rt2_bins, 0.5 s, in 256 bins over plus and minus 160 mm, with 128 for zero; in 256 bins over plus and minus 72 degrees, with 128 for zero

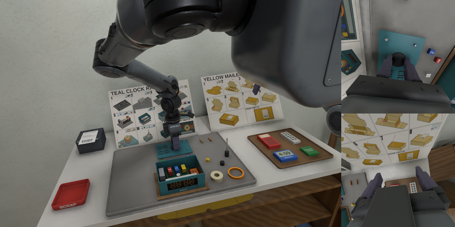R 537 -260 214, 42 0 -91, 0 -100 0, 94. L 487 207 37, 0 0 -100, -100 1 0, 34. Base. Camera -278 320 557, 90 -12 -42, -18 -98 -10

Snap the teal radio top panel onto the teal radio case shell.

0 128 128 128 128 128 128 0 128 128 128 128 128 128 255 128 128 128
